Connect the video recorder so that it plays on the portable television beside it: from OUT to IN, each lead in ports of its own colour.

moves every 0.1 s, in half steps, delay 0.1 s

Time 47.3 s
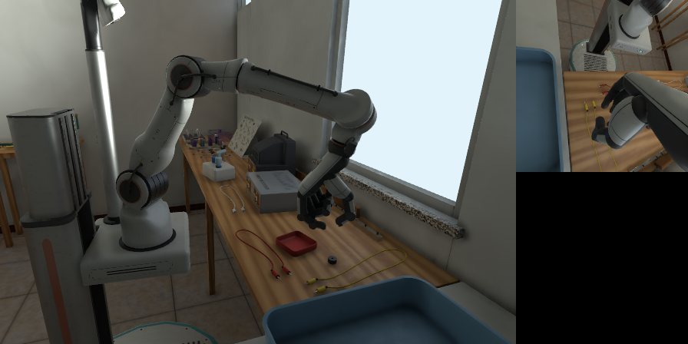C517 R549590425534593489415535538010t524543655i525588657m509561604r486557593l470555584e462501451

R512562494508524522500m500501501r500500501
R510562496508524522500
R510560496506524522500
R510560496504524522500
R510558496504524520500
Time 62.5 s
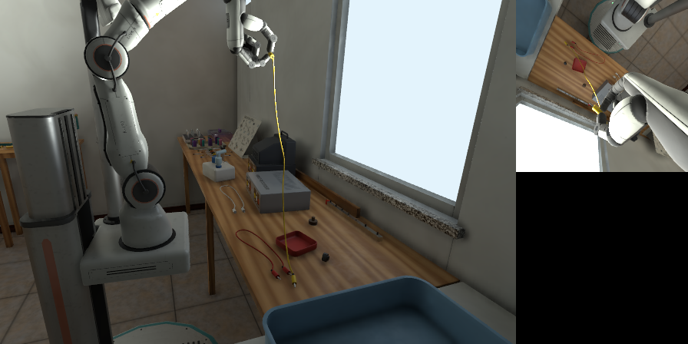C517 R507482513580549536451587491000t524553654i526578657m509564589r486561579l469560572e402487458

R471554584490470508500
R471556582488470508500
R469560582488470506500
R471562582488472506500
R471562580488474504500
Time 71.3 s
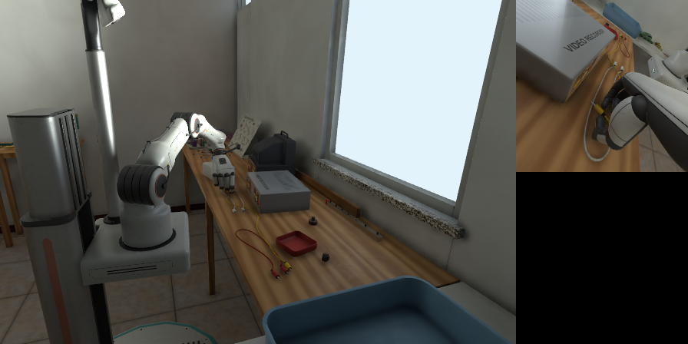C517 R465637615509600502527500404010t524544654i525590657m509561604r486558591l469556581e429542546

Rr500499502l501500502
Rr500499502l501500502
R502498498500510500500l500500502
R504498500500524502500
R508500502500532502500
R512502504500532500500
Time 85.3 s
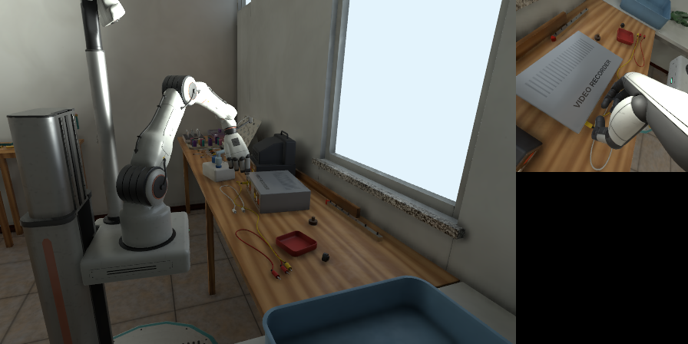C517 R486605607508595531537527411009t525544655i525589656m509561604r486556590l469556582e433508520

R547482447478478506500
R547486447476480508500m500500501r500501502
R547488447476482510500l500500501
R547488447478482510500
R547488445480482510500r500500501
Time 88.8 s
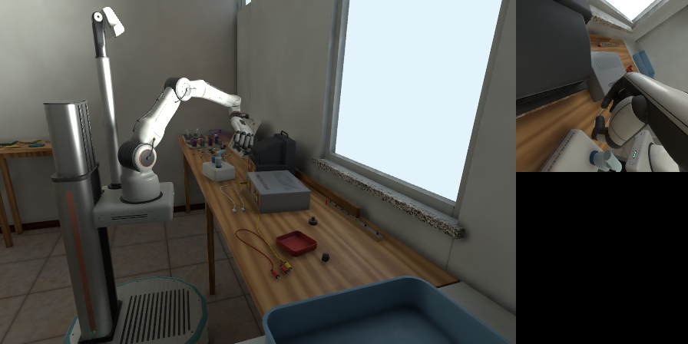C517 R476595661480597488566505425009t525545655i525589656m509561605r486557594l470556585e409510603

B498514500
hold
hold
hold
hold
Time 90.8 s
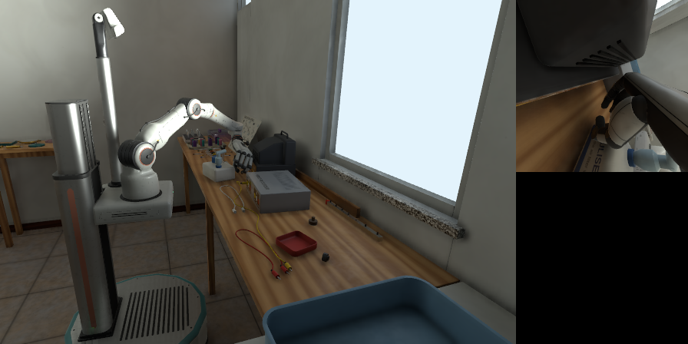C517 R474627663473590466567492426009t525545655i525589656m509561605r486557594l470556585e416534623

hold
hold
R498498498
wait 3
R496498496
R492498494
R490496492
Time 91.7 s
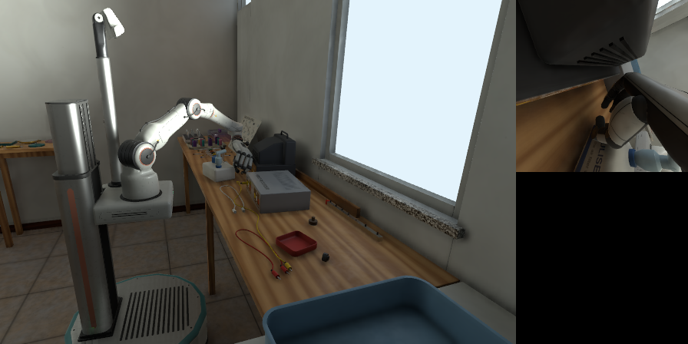C517 R474627662473590466567493426009t525545655i525589656m509561605r486557594l470556585e416533622

R490496490
R490498490t499500500
R488498490
R486500488t496500500
R486500488
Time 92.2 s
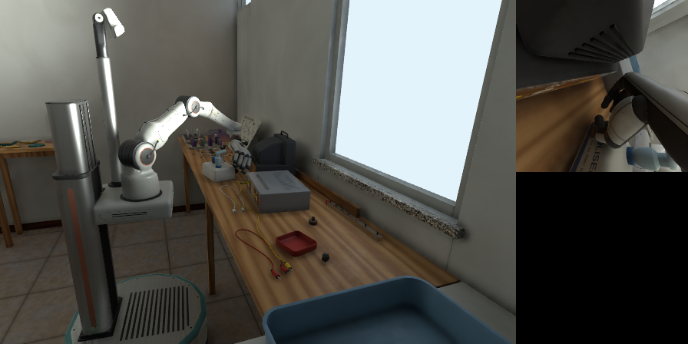C517 R472627661472590467566493425009t528545654i525589656m509561605r486557594l470556585e415530621

R484500488t494499500
R484500488t493499500
R482500488500498500500
R482500490t492497501
R484500490t492496501
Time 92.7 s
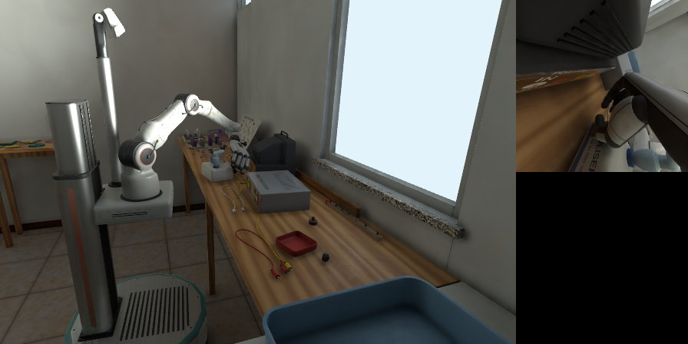C517 R470627659472590467565492425007t527547654i525589656m509561605r486557594l470556585e414528620

R484498492t492495501
R482498492t492495501
R482498490t493494501
R482498490t493493502
R482498492t493493502
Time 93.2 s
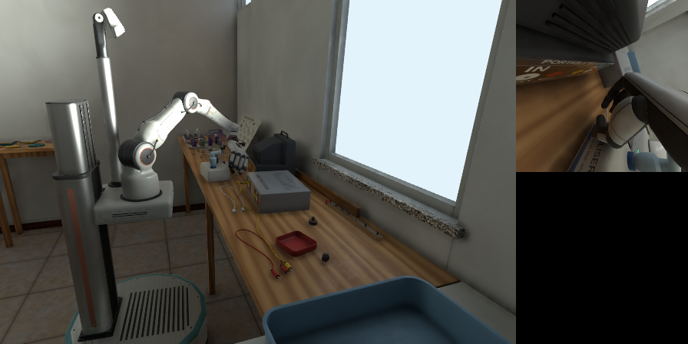C517 R467627657472590467565492425007t525547654i525589656m509561605r486557594l470556585e413525619

R482498492t493493502
R482500490
R482500490t493493501
R482498490
R484498492t494493501
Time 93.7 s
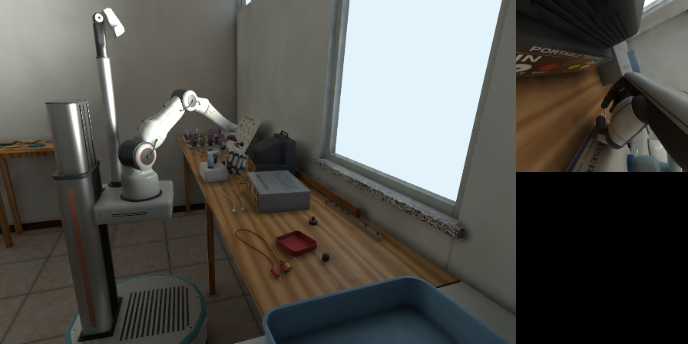C517 R465627655472590467565492425009t524545654i525589656m509561605r486557594l470556585e411523618

hold
R490500498
hold
hold
hold
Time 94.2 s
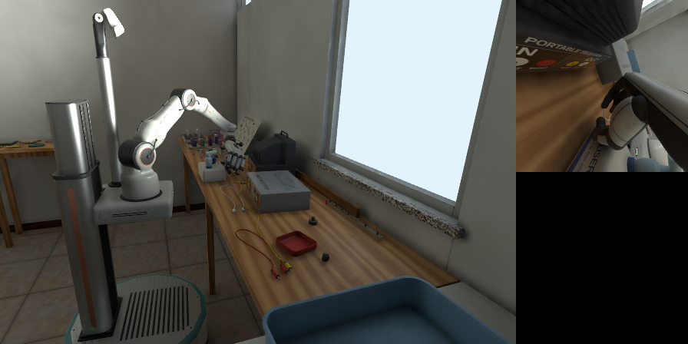C517 R464627655472590466566492425012t522542655i525589656m509561605r486557594l470556585e411522618

R494498498500498500500t497497501
Rt498498501
hold
Rt500499500
Rt500499500
Rt501500500
Rt501501500
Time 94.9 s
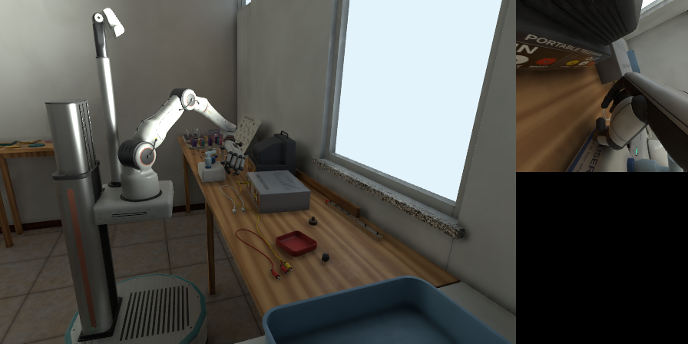C517 R463627655472590466566492425012t522541655i525589656m509561605r486557594l470556585e411522618

R500498500
R502498500t501502499
R502498500
R506490500502498498500t502502499
R514472500504496492500t501501500
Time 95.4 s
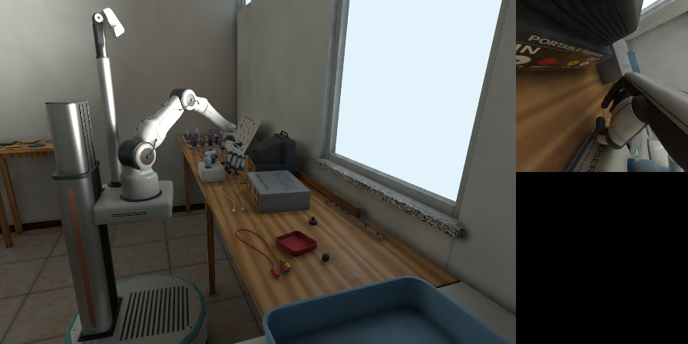C517 R464627655472590466566492426011t523543655i525589656m509561605r486557594l470556585e411522618

R524454486506494484500
R533440460504492478500
R539436435500488474500
R535442422498484472500
R533454412496482472500
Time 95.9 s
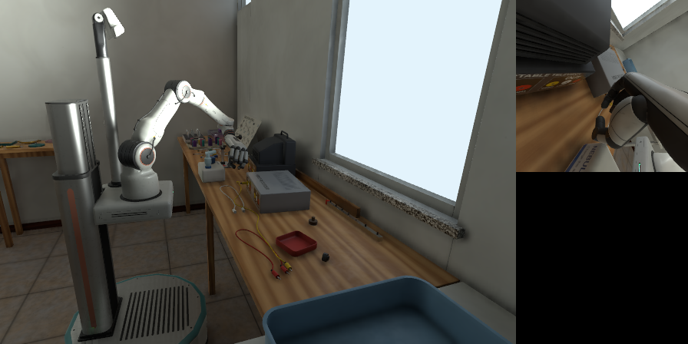C517 R473614646491594467570482431010t524544655i525589656m509561605r486557594l470556585e405507605

R533460406496482474500
R533466404496484476500
R535472402498486478500
R537480399500490482500
R537486397502494484500
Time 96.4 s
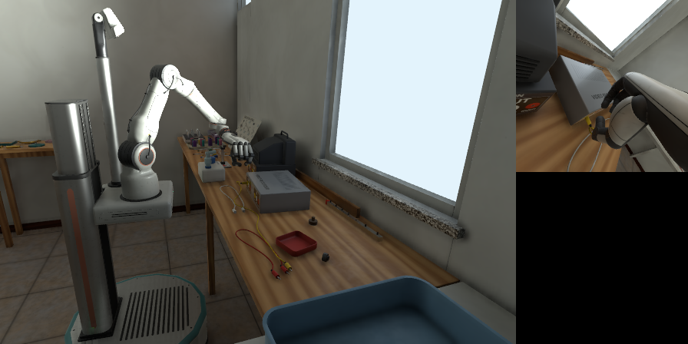C517 R484605621517593467574466443010t524544655i525589656m509561605r486557594l470556585e397494586

R537490397502498484500
R539492395504500486500
R539494397506504488500
R541496395506508490500
R541498397506510492500
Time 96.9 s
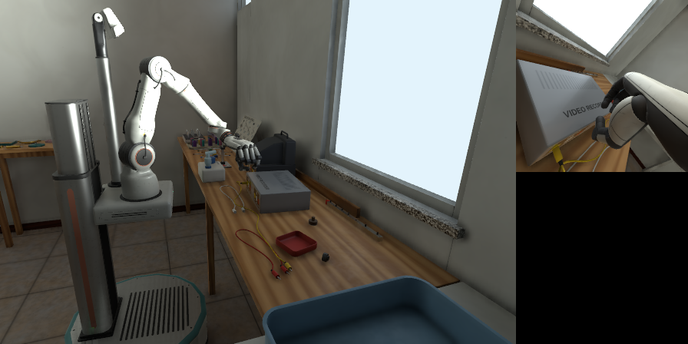C517 R495603594527592472570461441010t524544655i525589656m509561605r486557594l470556585e394489572

R541498397506514492500
R541500395508516492500
R541498397508518492500
R541498397506520492500
R543498397506522492500
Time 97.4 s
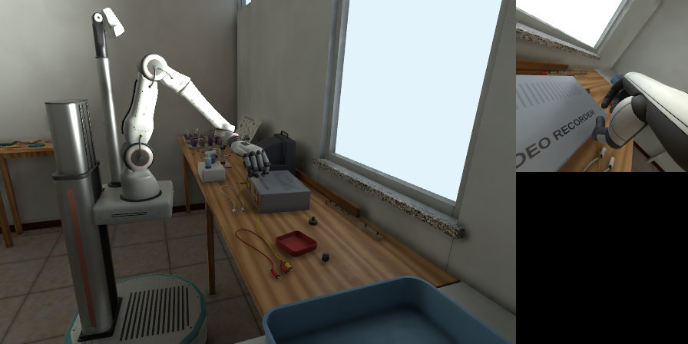C517 R506602567529592475560462429010t524544655i525589656m509561605r486557594l470556585e396489565

R543500395506524494500
R543498397506524494500
R543498397506526494500
R541498399508526494500
R543500397508528494500
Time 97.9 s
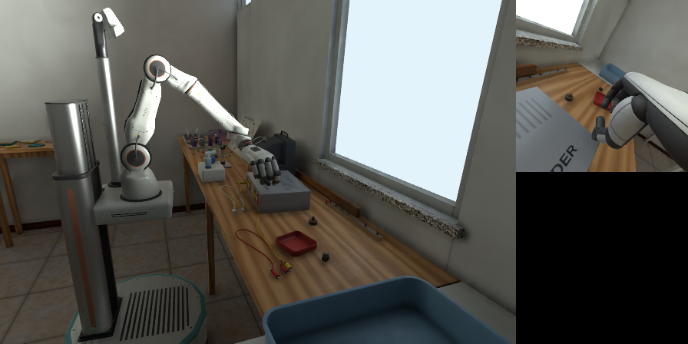C517 R518602540528593476541466415010t524544655i525589656m509561605r486557594l470556585e404491561

R543500395506528494500
R543500395506528496500
R543502399508528496500
R543504399508528494500
R543508395508528494500
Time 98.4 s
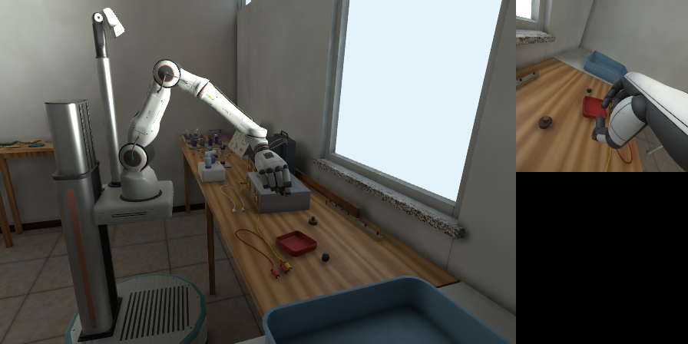C517 R529603513525594478518473405010t524544655i525589656m509561605r486557594l470556585e418497555

R541514397510528496500
R541520399510528496500
R541526399510528496500
R539532401512526496500
R539538401514526494500
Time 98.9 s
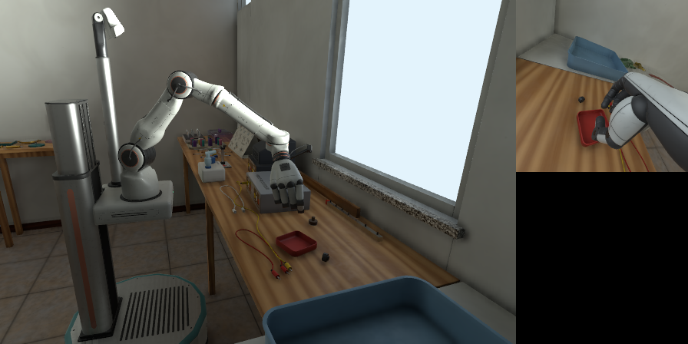C517 R541608486523596482492483402010t524544655i525589656m509561605r486557594l470556585e434509544

R537544405514524494500
R533548416512520494500
R529550426510518494500
R521548442508514494500
R513540462508508496500
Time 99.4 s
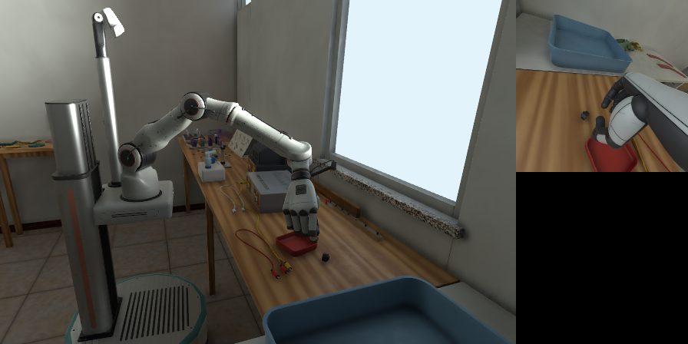C517 R550621464524597490473496404010t524544655i525589656m509561605r486557594l470556585e447527532

R506528480504504498500
R502514492
R500504500500502500500
R498498500
hold
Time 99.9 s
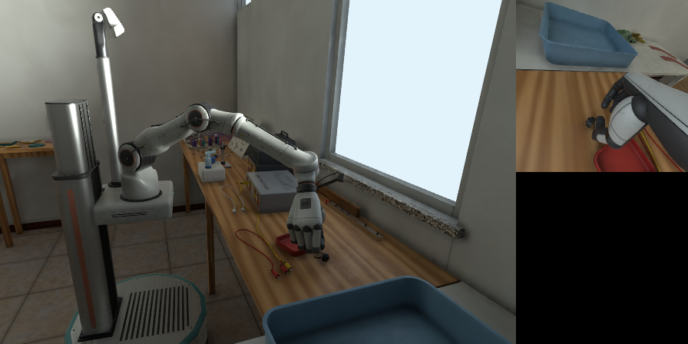C517 R551627460524597492469500405010t524544655i525589656m509561605r486557594l470556585e449532530

hold
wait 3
R498496504
hold
hold
hold
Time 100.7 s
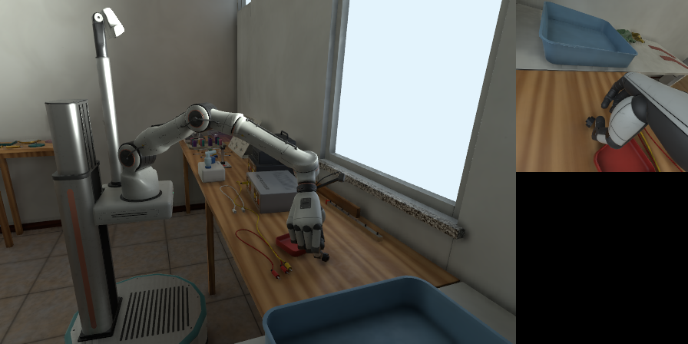C517 R551627460524597492469500405010t524544655i525589656m509561605r486557594l470556585e449532530

R496506504
R494516508
R492524510
R492526508
R496524504
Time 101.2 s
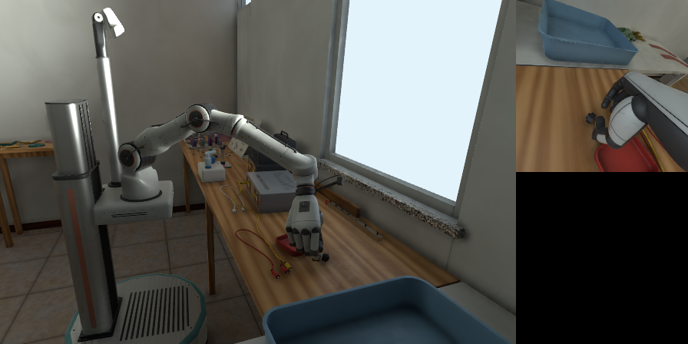C517 R550632461524597492469500405010t524544655i525589656m509561605r486557594l470556585e449532530

R502516502
R504506498
R506498496
R506496496
R506494496
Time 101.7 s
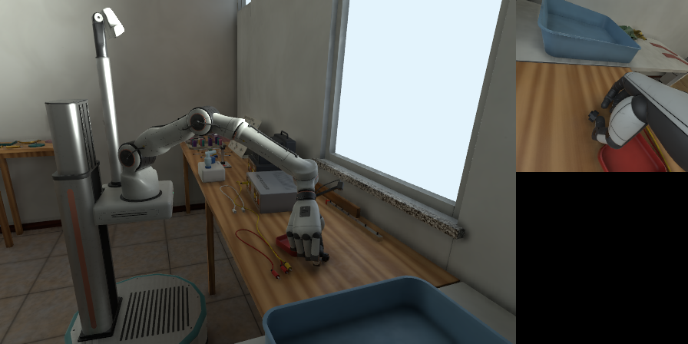C517 R552634461524597492469500405010t524544655i525589656m509561605r486557594l470556585e451535530

R506492496
R506492496
R506492496
R506494496
R506494496
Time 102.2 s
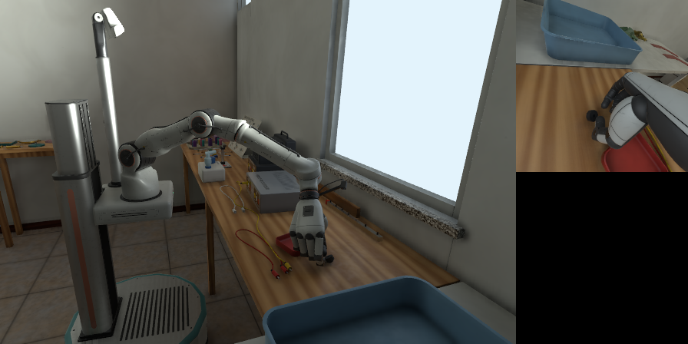C517 R554633459524597492469500405010t524544655i525589656m509561605r486557594l470556585e452538529

R506494496
R506492496
R506494496
hold
hold
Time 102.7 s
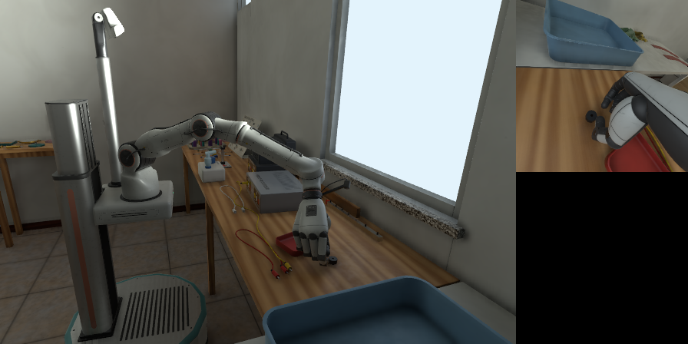C517 R556632458524597492469500405010t524544655i525589656m509561605r486557594l470556585e453540528

R498496502
hold
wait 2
R496496502
hold
R494492502
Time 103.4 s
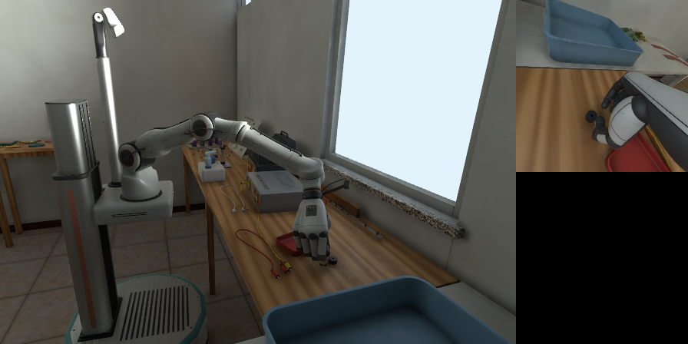C517 R556632458524597492469500405010t524544655i525589656m509561605r486557594l470556585e452540528

R486478504
R476464506500504500500
R458458507502516504500
R444466505504530506500
R440476503506536508500
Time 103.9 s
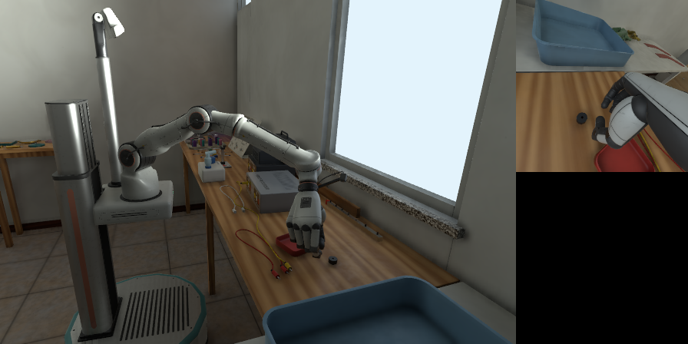C517 R548624459522597491459501409010t524544655i525589656m509561605r486557594l470556585e449532530

R440486503506538508500
R442492503506538508500
R442492501506538508500
R442494501506538508500
R446498499506536508500
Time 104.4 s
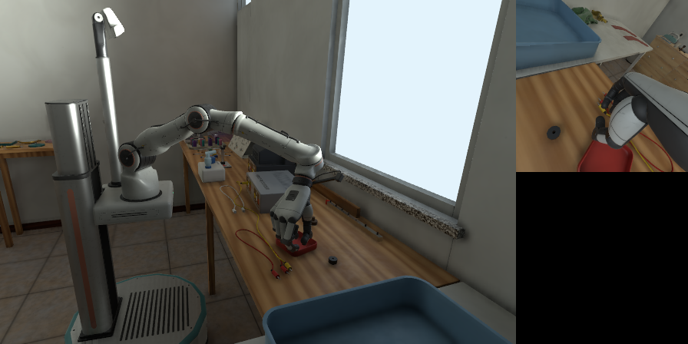C517 R532622459513599490430502429010t524544655i525589656m509561605r486557594l470556585e449533528

R450502501506534508500
R456508501506530506500
R464516501504522506500
R474518498504512506500
R486514500502506506500
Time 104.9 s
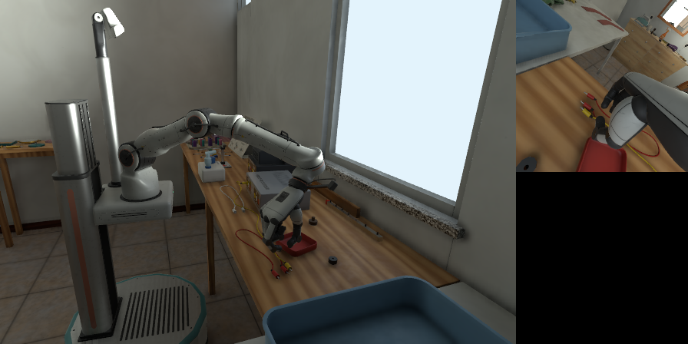C517 R522625459507599492415501447010t524544655i525589656m509561605r486557594l470556585e450537524

R492506502
hold
hold
hold
hold
B501495500
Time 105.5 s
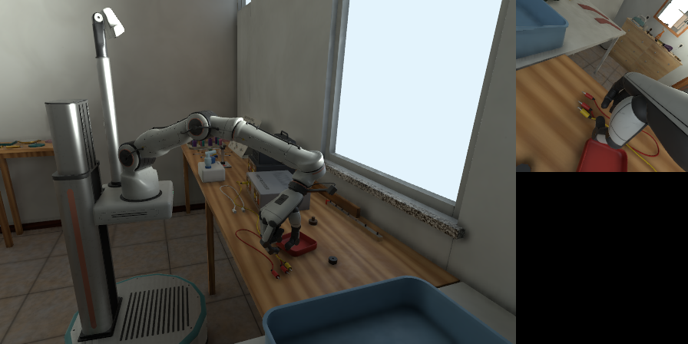C517 R521626459505600492415500448010t524544655i525589656m509561605r486557594l470556585e450538524

B503483500
R498500498 B505468500
R498502496502500500500 B506459500
B506459500
B505470500
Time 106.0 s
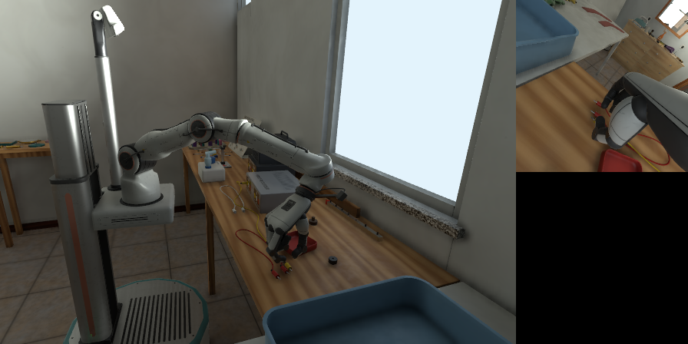C517 R527626444505600493415500448010t524544655i525589656m509561605r486557594l470556585e456538509

R498496502 B502487500
hold
hold
hold
hold
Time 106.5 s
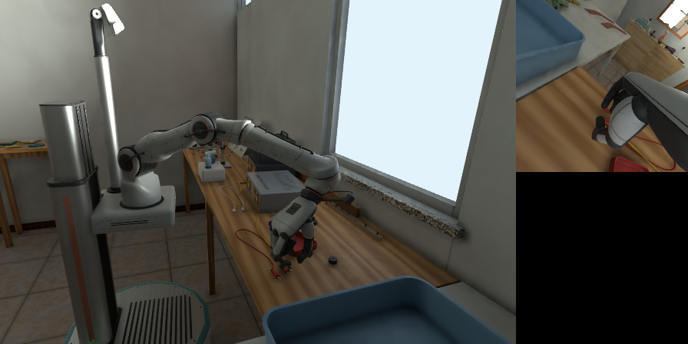C517 R528626441505600493415500448010t524544655i525589656m509561605r486557594l470556585e458538506

hold
hold
hold
R508510502498510500500
R516522502496520498500
R520534504496524498500
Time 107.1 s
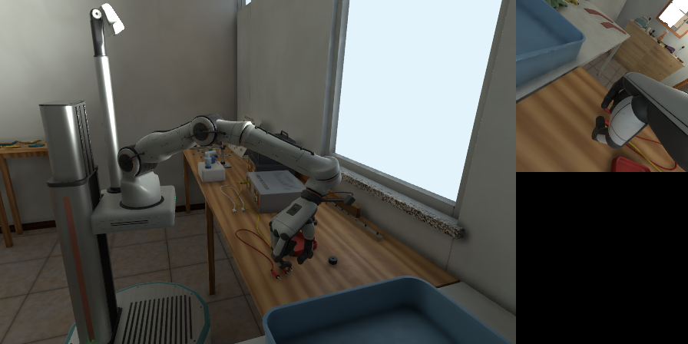C517 R530627441505600492412500452010t524544655i525589656m509561605r486557594l470556585e460545505

R518532502496524498500
R510530504498516498500
R500526504
R494514508500502500500
R490506512
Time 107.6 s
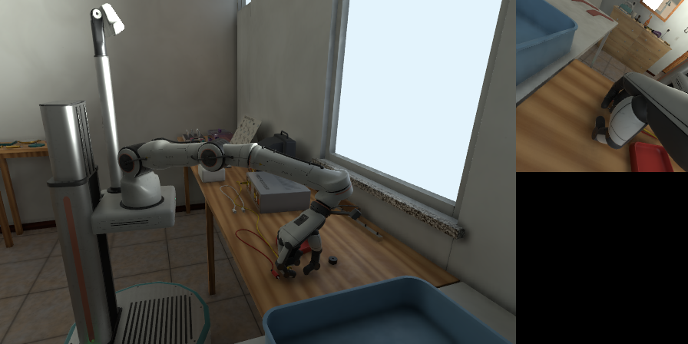C517 R532636442504599489406500465010t524544655i525589656m509561605r486557594l470556585e464560504

R488502518
R484498520
R484496522
R484496522
R484498522500500500500
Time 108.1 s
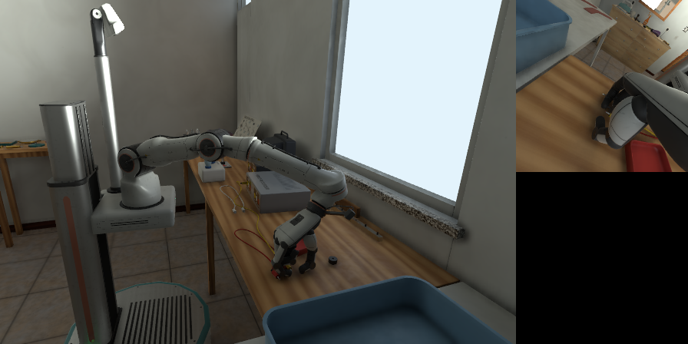C517 R530636446504599489406500465010t524544655i525589656m509561605r486557594l470556585e462549506

R486498522
R488496522
R488496522
R488498518
R492500514
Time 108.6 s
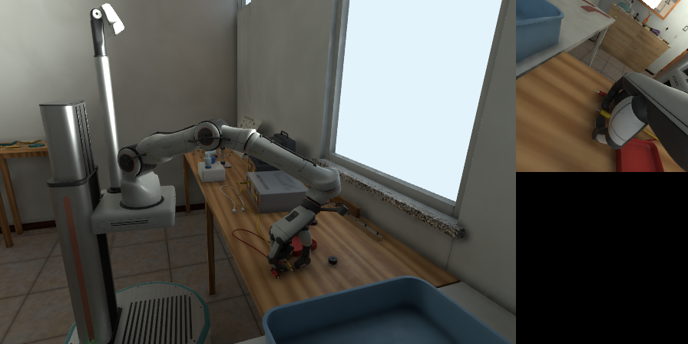C517 R527636452504599488406500465010t524544655i525589656m509561605r486557594l470556585e460542509

R494502510
R494502508
R496502504
hold
hold
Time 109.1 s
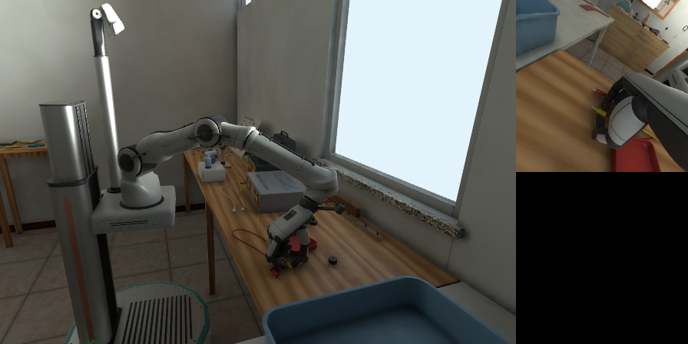C517 R526637454504599489406500465009t525545654i525589656m509561605r486557594l470556585e460541510

hold
Rt500502501i500497501
Rt500504501i500496501
Ri500495500
Rt500503500i501495500
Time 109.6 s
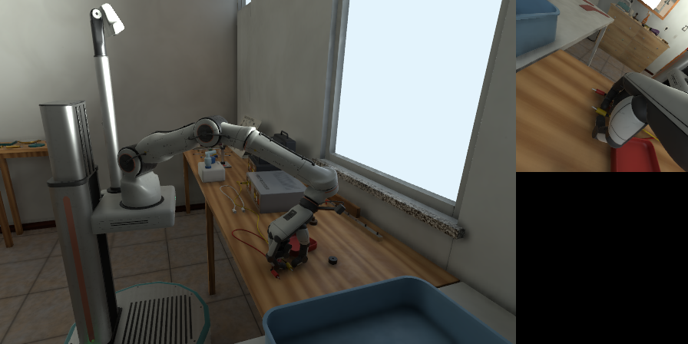C517 R526637454504599489406500465004t525548655i525586657m509561605r486557594l470556585e460541510

R496500502t500502500i501495500
Rt500502500i501495500
R498500500t500503500i500495500
Rt500499500i499500500
Rt501505497i501495497m500500498r500501498l500500498
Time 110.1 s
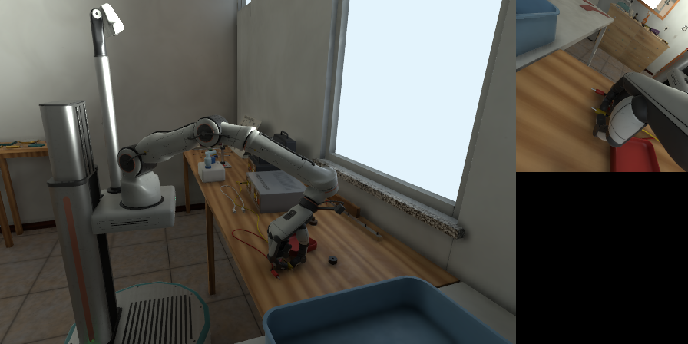C517 R526637454504599489406500465000t525550655i526580657m509561605r486557594l470556585e460541510

Rt501511495i502489494m500499495r500500496l501500496
Rt502515493i503486492r500500496
Rm500500495r500500496l501501496
Rt502515494i503486493m500500495r500500496l501501496
Ri502486493m500500496r500500496
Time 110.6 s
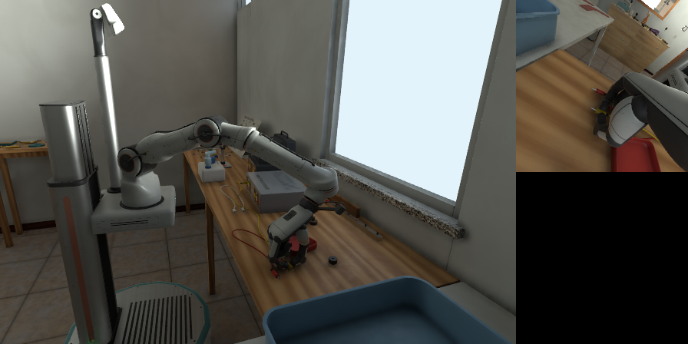C517 R526637454504599489406500465000t525552653i528579656m509561598r486557588l470557579e460541510

Rt502514494m500500496r499501496l500501497
Rt502513494m500500496r499501496l500501497
Rm500500496r500501496l500501497
Rt502509496i500491495m500501496r500501496l500501497
R498492502t501505498i499494497l500501497
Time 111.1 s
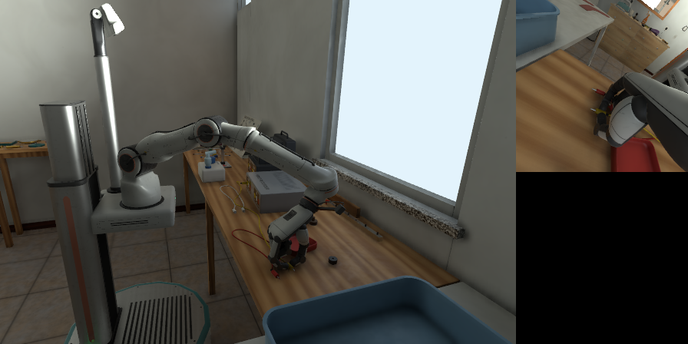C517 R526637454504599489406500465000t524553653i528579656m509561591r486558582l470558574e460541510

R494472508500500498500t502507497i500492496m500502498r499502498
R490444518498498496500m500502498l500501499
R486416530498496494500t502507497i502493496r499502499
R485404540498494492500t502509496i502491495r500502499
R481400550498494492500t502510495i502490494
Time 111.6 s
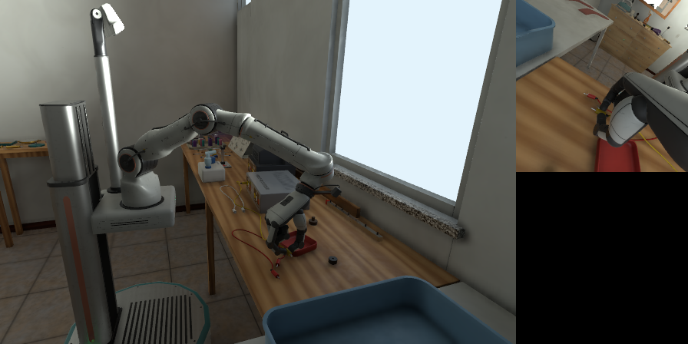C517 R524621459509599488407504463000t525552654i527579656m509564588r486560579l469560572e453526514

R477400556498492492500t502512495i502488494
R477406558498492492500t502514494i502487493
R477408562498492492500t502515493i502486492
R477412568498490492500
R475416574498488490500t503515493i503485492
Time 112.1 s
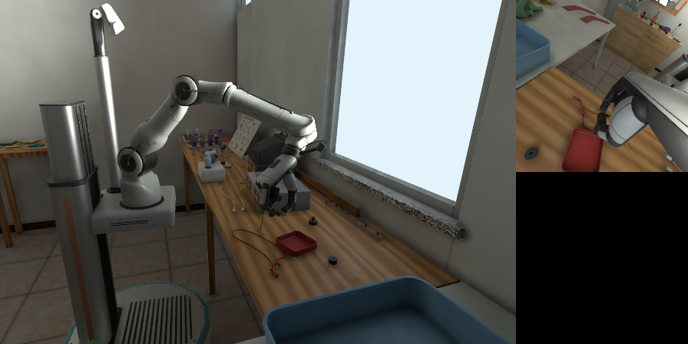C517 R519596476520597486412511455000t524552654i526578656m509564588r486561579l469560572e436504525

R473424578500486490500m500500501
R473428582500484490500
R473432586500484490500
R473436588502484488500
R473442590502482488500
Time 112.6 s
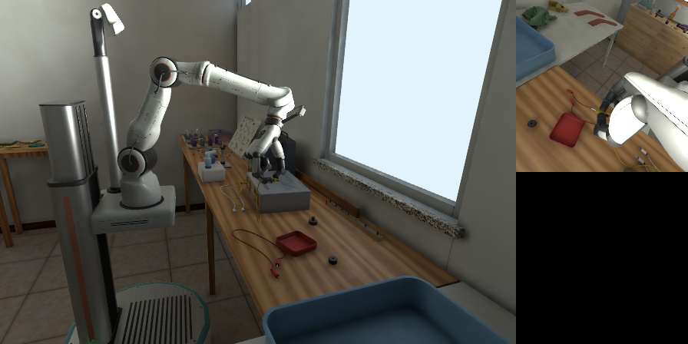C517 R513577498533594489421521442000t525552654i526578656m509564589r486561579l469560572e415492535

R473444592502482488500
R473444592502480486500
R471444590504480486500
R471446588506480486500
R473446590506478484500
